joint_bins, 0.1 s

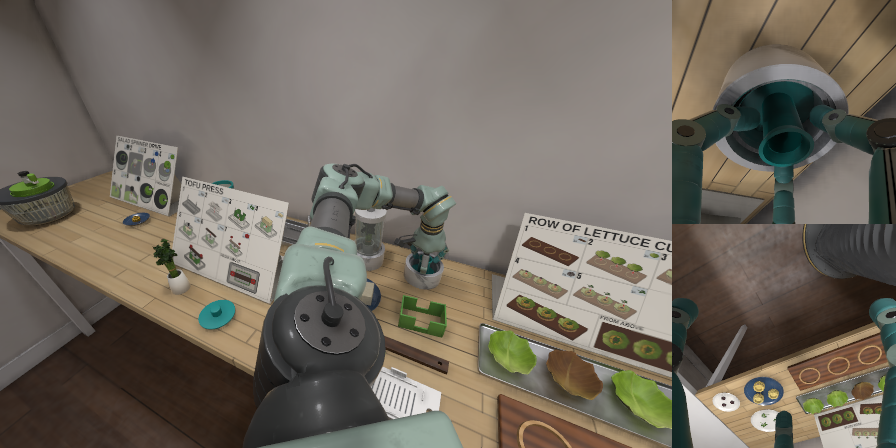R joints -29 134 58 109 -86 115 104, 373 -255 1303, 0 0 -100, 0 100 0, 142, tips 0 -82 147, 71 41 147, -71 41 147. L joints 75 81 -94 77 -117 74 97, 421 658 925, 14 14 -98, -48 87 6, 48, tips 0 33 146, 26 -16 145, -28 -16 146. Torso joints 444. Base. Head 80 34. Camera 40 89 1498, 14 81 -57, 99 -17 0

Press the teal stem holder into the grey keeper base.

128 128 128 128 128 128 128 255 128 128 128 128 128 128 128 128 128 133 130 130 131 124 136 125 98 128 128 128 128 128 128 128 128 128 128 128 128 128 128 128
